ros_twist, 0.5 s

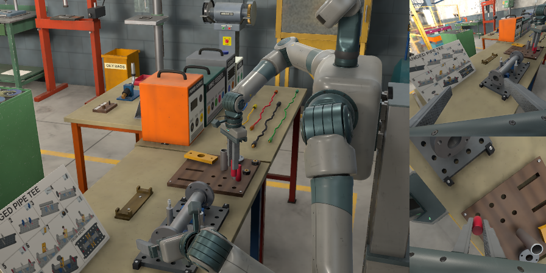R 459 -339 105, 0 0 -100, 70 -71 0, 23. L 428 423 262, 65 -65 -41, -71 -71 0, 128. Base. Camera -8 1430 986, 29 -88 -38, -95 -31 -1

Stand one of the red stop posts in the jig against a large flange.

right_twist: {linear: {x: 0.021, y: 0.197, z: 0.098}, angular: {x: 0.00, y: -0.01, z: 0.28}}
right_gripper: {position: 0.013}
left_twist: {linear: {x: 0.000, y: 0.000, z: 0.000}, angular: {x: 0.00, y: 0.00, z: 0.00}}
left_gripper: {position: 0.128}
cmd_vel: {linear: {x: 0.000, y: 0.000}, angular: {z: 0.000}}
